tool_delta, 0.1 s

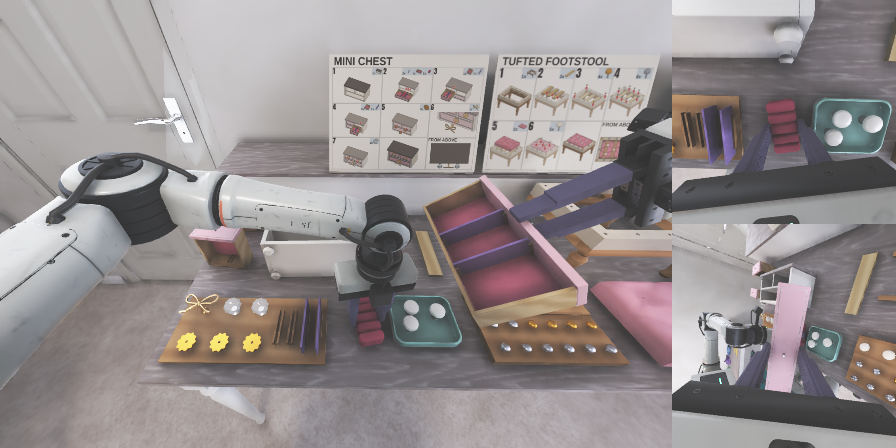R 282 225 247, -82 58 0, 58 82 0, 49. L 64 457 219, 0 100 0, 99 0 17, 49. Base. Head 0 42. Camera 489, 0 67 74, 100 0 0

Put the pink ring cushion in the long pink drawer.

R500500500500500500490 L500500493500500500490 B500500500
